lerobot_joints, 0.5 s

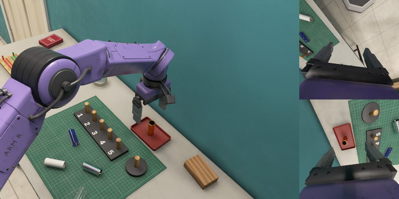R joints 128 20 -28 61 34 -77 -59, 553 -549 938, 1 0 -100, -68 73 0, 94. L joints 121 8 70 90 94 92 -134, 447 -46 984, 0 0 -100, 0 100 0, 94. Torso joints 699. Camera -66 -538 1575, 73 -1 -69, 8 -99 9
{"right_j1.pos": 128.0, "right_j2.pos": 20.4, "right_j3.pos": -28.2, "right_j4.pos": 60.6, "right_j5.pos": 33.9, "right_j6.pos": -77.2, "right_j7.pos": -59.0, "right_grip.pos": 100, "left_j1.pos": 120.8, "left_j2.pos": 8.5, "left_j3.pos": 69.9, "left_j4.pos": 90.4, "left_j5.pos": 93.9, "left_j6.pos": 91.7, "left_j7.pos": -134.4, "left_grip.pos": 100, "t1.pos": 698.6}

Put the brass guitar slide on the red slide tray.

{"right_j1.pos": 135.6, "right_j2.pos": 17.2, "right_j3.pos": -30.4, "right_j4.pos": 70.5, "right_j5.pos": 32.5, "right_j6.pos": -75.1, "right_j7.pos": -60.2, "right_grip.pos": 100, "left_j1.pos": 120.8, "left_j2.pos": 8.5, "left_j3.pos": 69.9, "left_j4.pos": 90.4, "left_j5.pos": 93.9, "left_j6.pos": 91.7, "left_j7.pos": -134.4, "left_grip.pos": 100, "t1.pos": 698.6}
